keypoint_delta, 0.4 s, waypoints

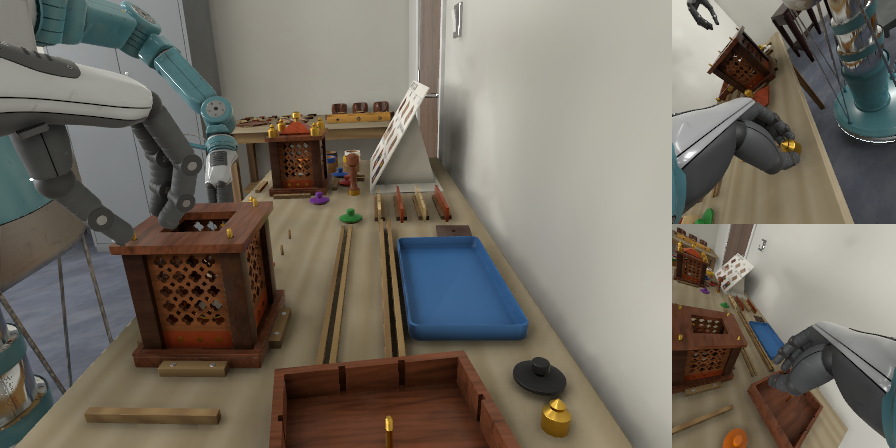R -145 95 299, 5 93 35, 79 -26 56, 16, tips 15 31 125, 24 63 125, 6 63 126. L -257 292 882, 0 100 0, -19 0 98, 17, tips 15 -29 124, 24 -61 126, 6 -61 125. Base. Camera 1153, -2 34 94, 100 5 0

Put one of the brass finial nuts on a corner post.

R500500500496501497503499502t500500500i500500500m500500500 L500475500503500485497500515t502481494i498510497m500508497 B500500500
